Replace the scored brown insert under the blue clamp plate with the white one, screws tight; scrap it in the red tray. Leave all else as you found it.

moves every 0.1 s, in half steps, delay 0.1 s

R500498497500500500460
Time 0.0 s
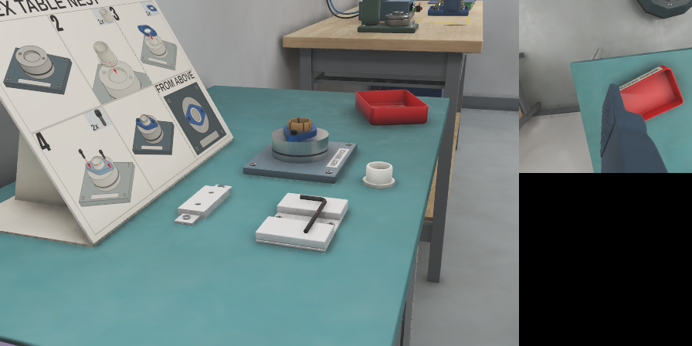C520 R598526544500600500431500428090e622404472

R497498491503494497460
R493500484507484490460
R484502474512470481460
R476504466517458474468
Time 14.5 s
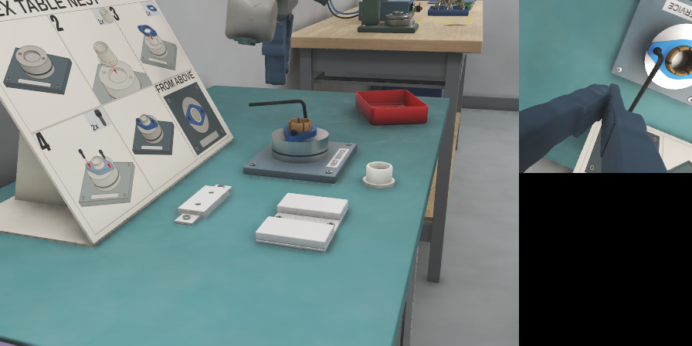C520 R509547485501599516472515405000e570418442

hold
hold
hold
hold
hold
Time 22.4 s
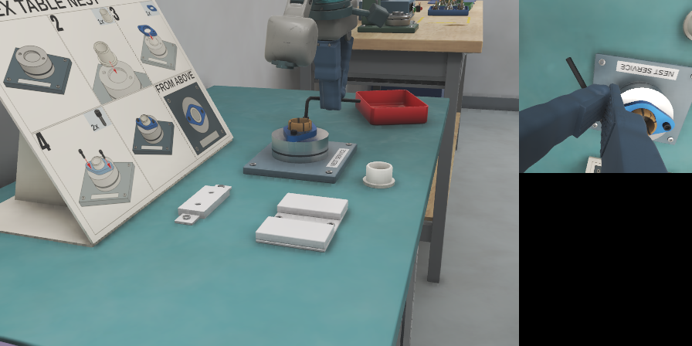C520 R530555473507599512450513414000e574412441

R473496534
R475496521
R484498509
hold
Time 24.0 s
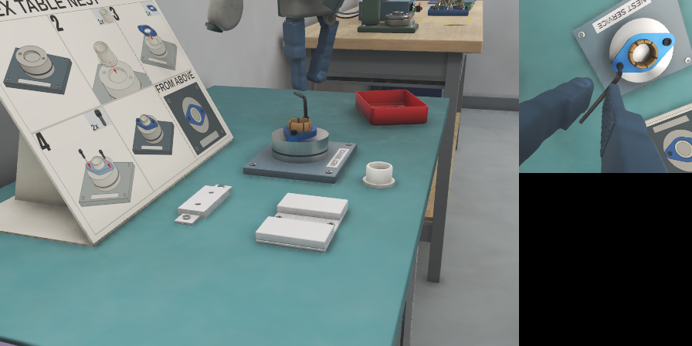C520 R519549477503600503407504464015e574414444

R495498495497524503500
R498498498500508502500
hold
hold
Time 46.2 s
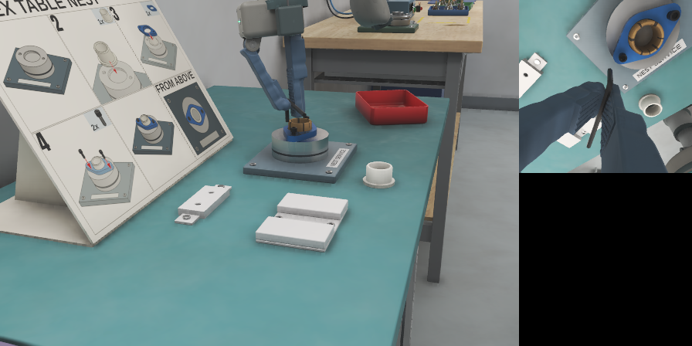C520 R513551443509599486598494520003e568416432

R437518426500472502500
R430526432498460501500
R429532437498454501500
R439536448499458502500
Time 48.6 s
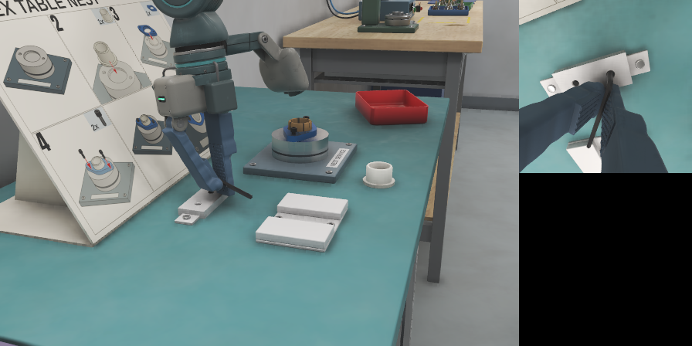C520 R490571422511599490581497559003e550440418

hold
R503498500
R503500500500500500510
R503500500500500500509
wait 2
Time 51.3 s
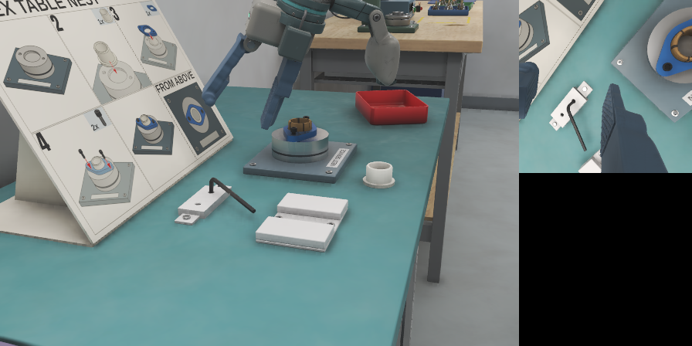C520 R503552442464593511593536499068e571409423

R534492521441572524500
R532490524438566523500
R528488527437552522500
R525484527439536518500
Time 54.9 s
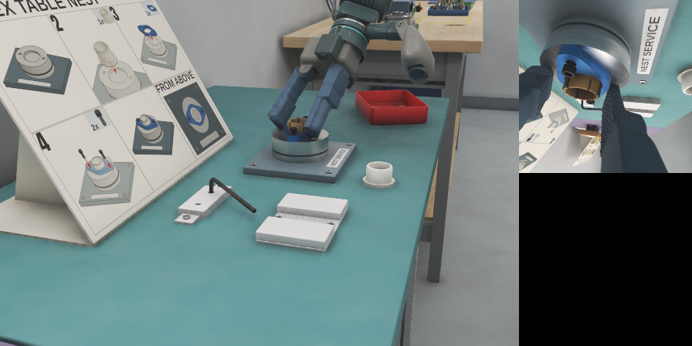C520 R520560455458572444576493435051e578428464

R501500499500500500490
R501500499500500500490
R501500499500500500490
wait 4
R501494499
R501484499
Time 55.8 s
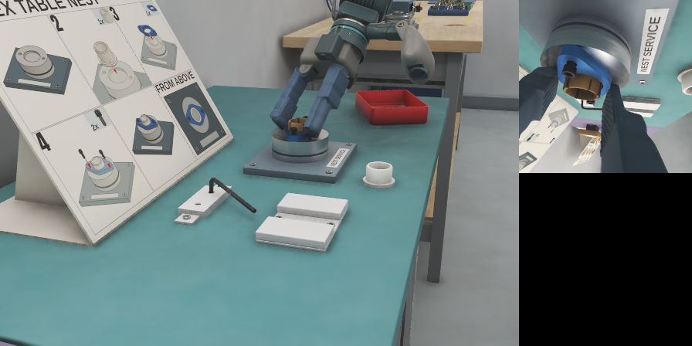C520 R520560455459572444576493435050e578428464

R501468499
R503456503
R506452517
R507456535
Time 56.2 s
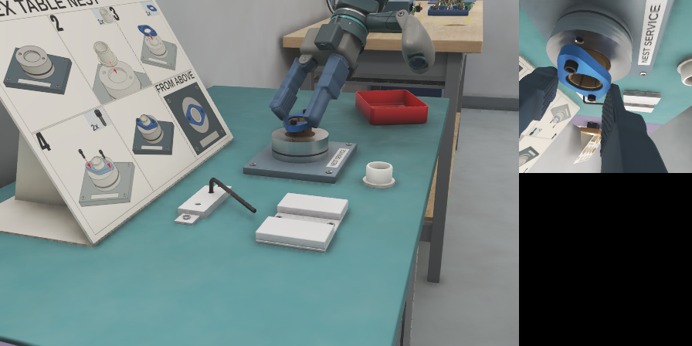C520 R520555456459572444576493435050e580424462

R512472567
R516488594
R521504608
R521514605
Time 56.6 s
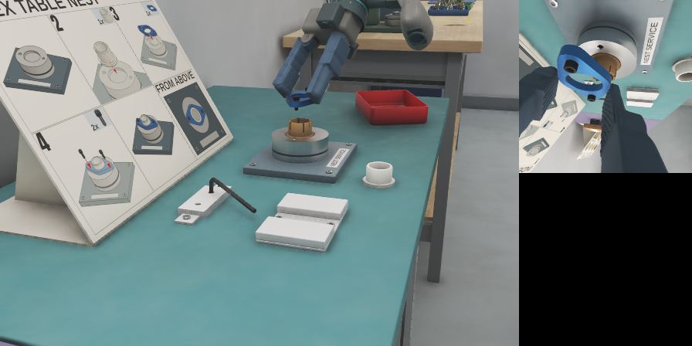C520 R521549468459572444576493435050e585423467

R517534589
R513554568
R509570547
R508572534
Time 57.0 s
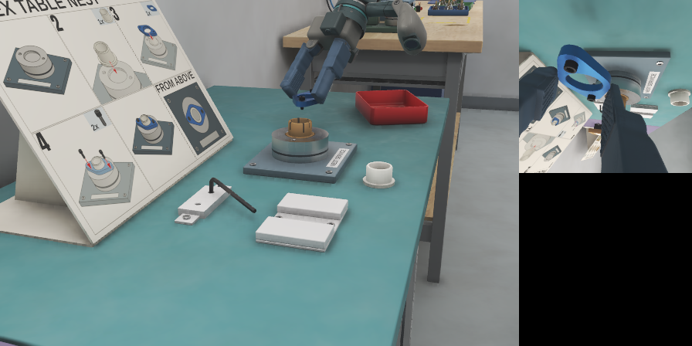C520 R525556487459571443576492435050e588434477

R505560520
R501544510
R500526503
R501516499
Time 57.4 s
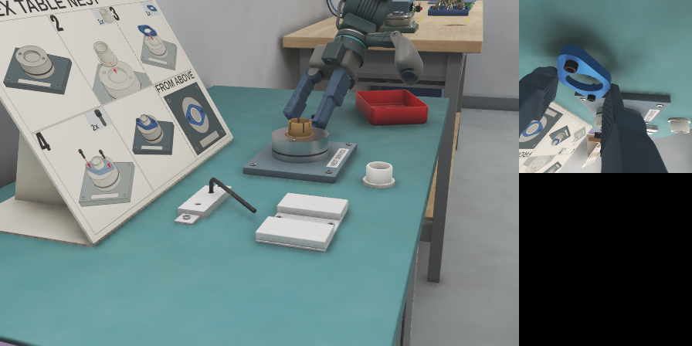C520 R526569492459571443576493435050e587446482

hold
hold
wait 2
R500498497500500500512
hold
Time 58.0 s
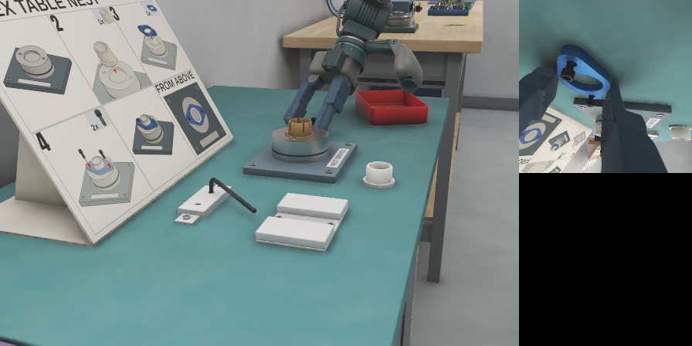C520 R526571492459572444576493435050e587448483

hold
hold
hold
R503496497
R504494496
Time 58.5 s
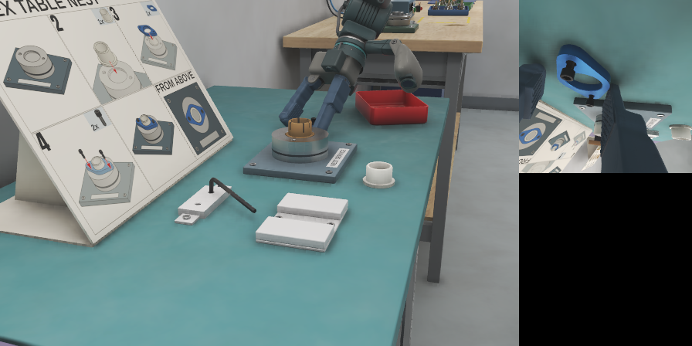C520 R526571492459572444576493435062e587448483

R503484497
R501474496
R499460493500504503500
R493452487499510504492
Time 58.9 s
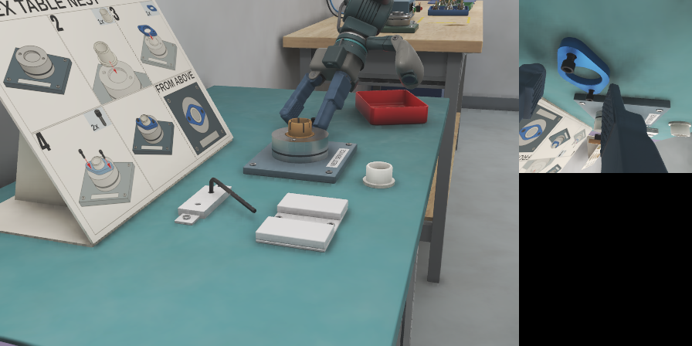C520 R526569492458572444576493435062e587446482

R483444474496524507500
R474444461494536511500
R470448449496550510500
R469454446499558507500
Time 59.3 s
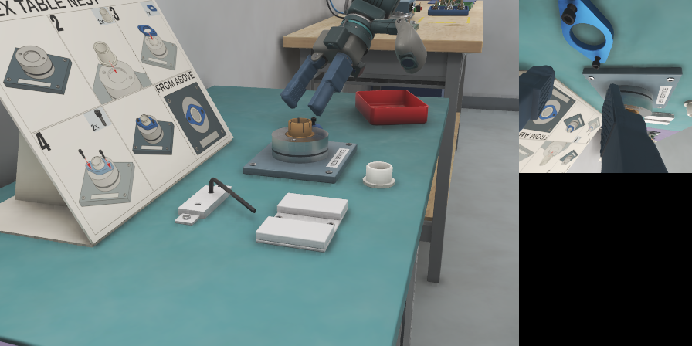C520 R523559487447568450565495424054e589434478

R472460439504558500500
R478468437507552495500
R484478431507540492500
R490488426506528494500
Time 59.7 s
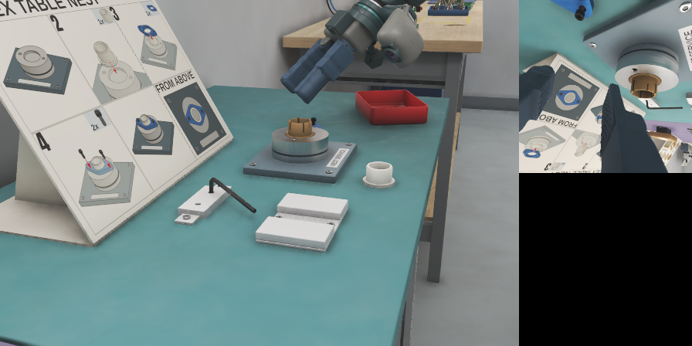C520 R517551476431569476531498405054e587418465

R492500426503516495500
R493506429
R493508442500502498500
R496506457500500500500
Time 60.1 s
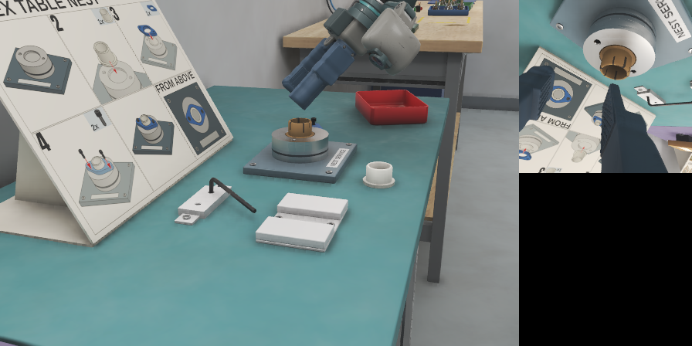C520 R515551462432572488517500401054e581413453

R500502478
R501500492
hold
hold
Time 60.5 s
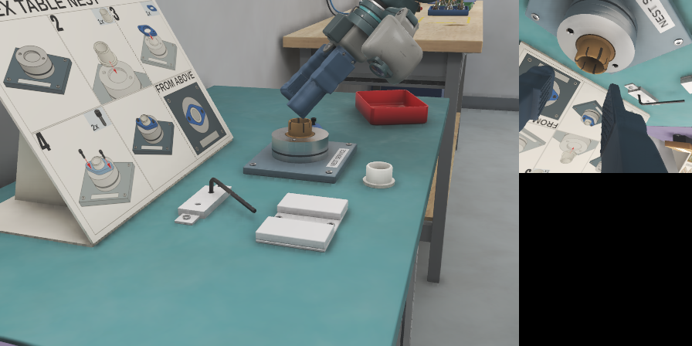C520 R515552456432572489517500401054e579413450

hold
R502506502500500500490
R501516504
R501526506
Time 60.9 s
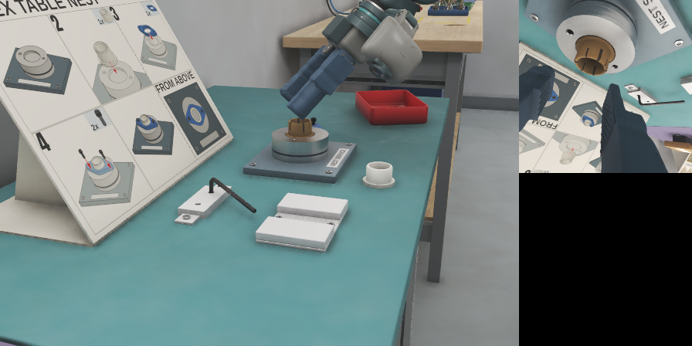C520 R514553456432572488517500401053e579414450

R501528506
R501524504
R501516504500500502500
hold
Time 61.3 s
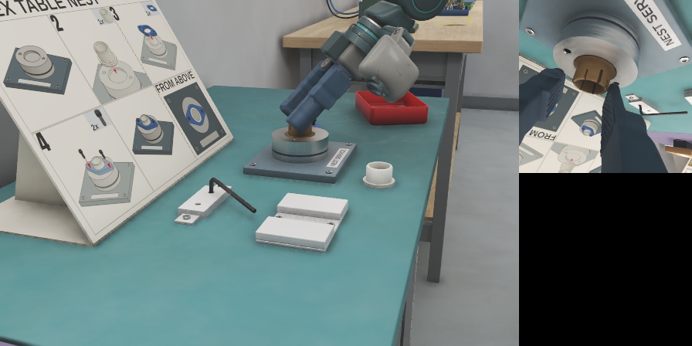C520 R514559457432572488517500401044e576419453

hold
R502498498
R502498498500500500460
R502498498500500500460
R502498500500500500460
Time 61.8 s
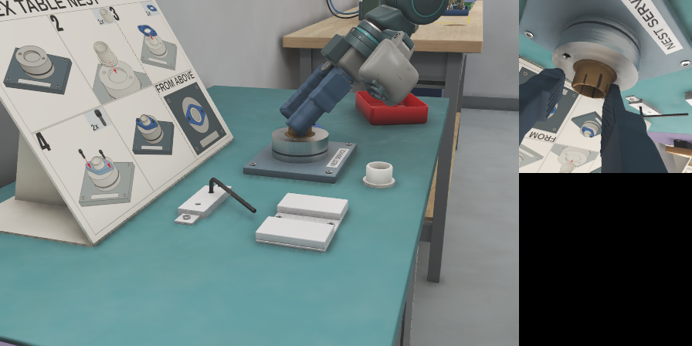C520 R514559458431572488517500401044e576420453

R502498498500500500460
R502498498500500500490
R502498498500500500490
R502498498500500500490
hold
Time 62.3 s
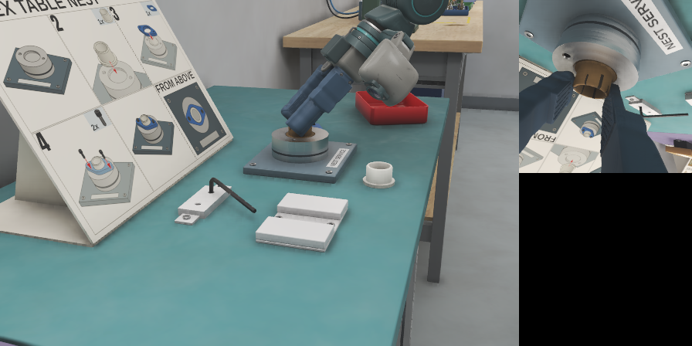C520 R514559458431572488517500401034e576420453

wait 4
R502492500
R504484501
R507472507500502500500
R513462517500506500500
R528460539500514500500
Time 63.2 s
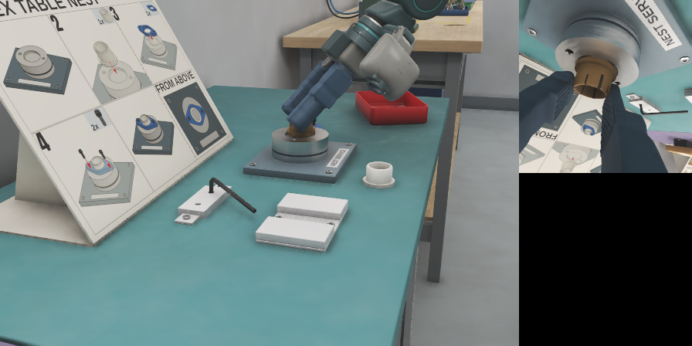C520 R515557458432572488516500401034e577418453

R542462564500522500500
R562472591500530500500
R577480611500538500500
R586488621500542500500
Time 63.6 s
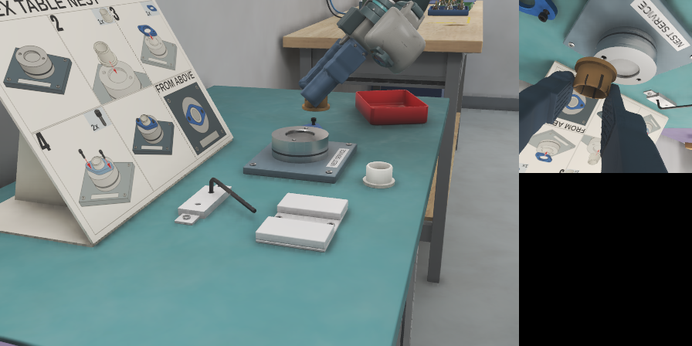C520 R522550470431572498503500400034e586411456

R587492625500544500500
R589496626502546498500
R590498625502546498500
R589502625502544499500
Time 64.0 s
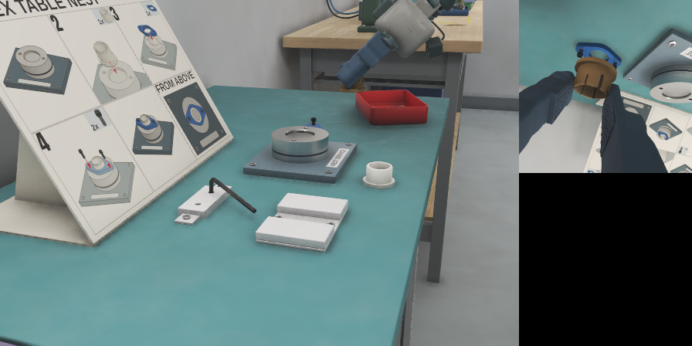C520 R539548495433572518473499404034e598410465

R586506620502542499500
R577512603502538499500
R562518582502530499500
R541522555503520501500
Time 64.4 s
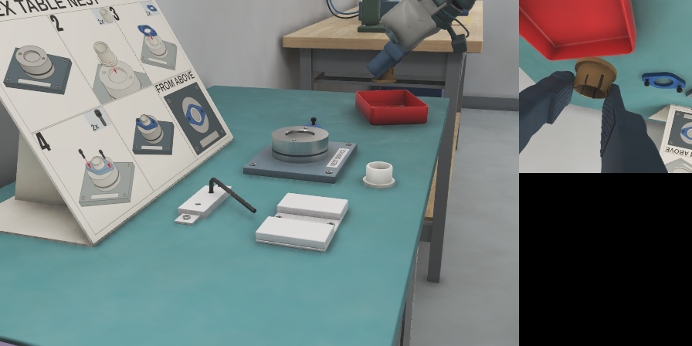C520 R557550519441572536447499415034e607412473

R524522532502512499500
R511512512502506499500
hold
hold
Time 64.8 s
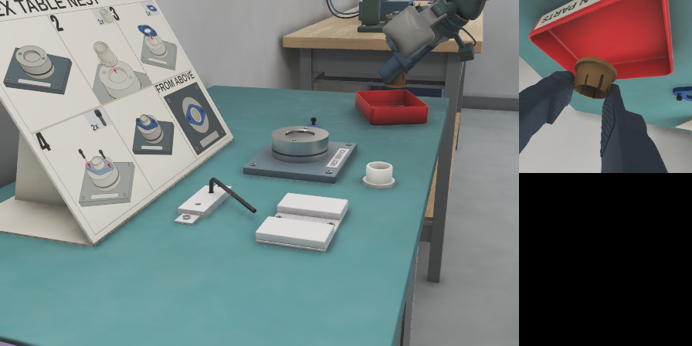C520 R563554528445572542439500421034e609416478

hold
hold
hold
R499498496
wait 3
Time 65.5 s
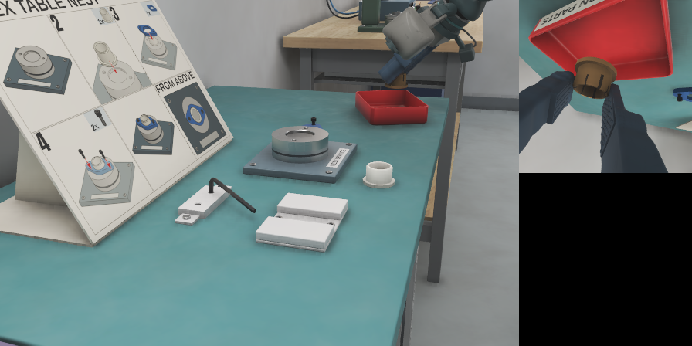C520 R563554527445572542439500421034e609416478

R499516498
R499536498
R499554498
R500558497
R502546496
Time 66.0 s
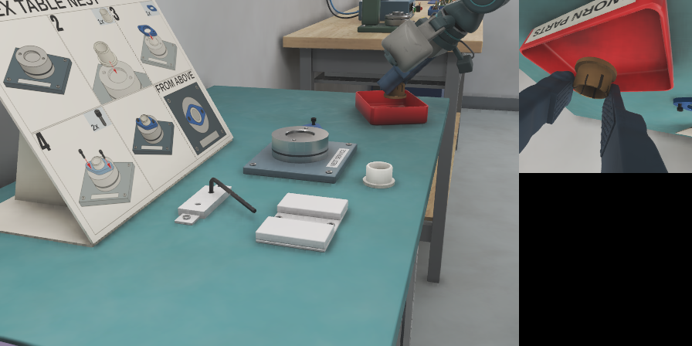C520 R562561527445572542439500421034e607422481

R502526496
R502508496
R500500497
hold
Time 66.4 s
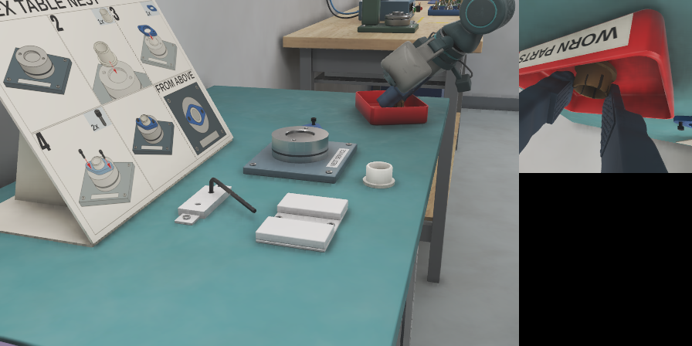C520 R563568527445572542439500421034e606428485

hold
R500498497500500500515
hold
hold
hold
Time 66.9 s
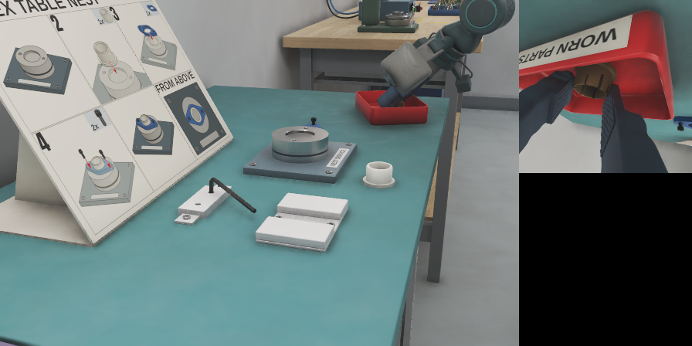C520 R563568527445572542439500421040e606428485

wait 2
R498496497
hold
R498486494
R499472496
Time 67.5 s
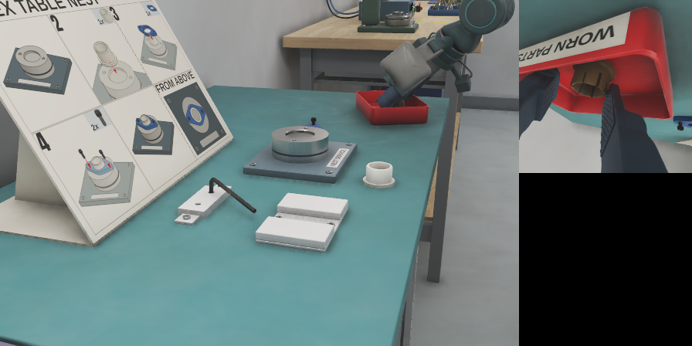C520 R562568527445572542439500421049e606428485

R498456491
R497446480500494500500
R493446458500486497506
R488454434499476496500
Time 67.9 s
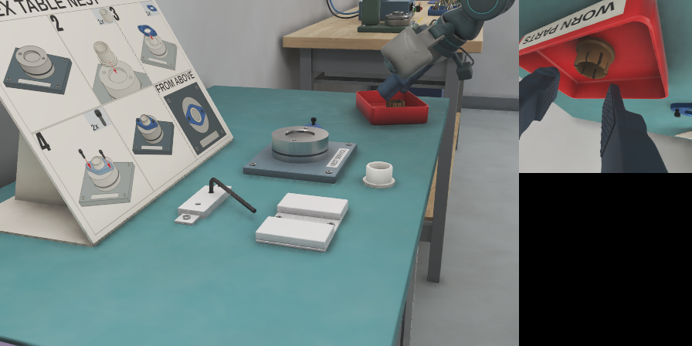C520 R562561525444572542440500420049e607421481

R483468405498468494500
R478484382497458495500
R477496365497452495500
R477500357497448497500
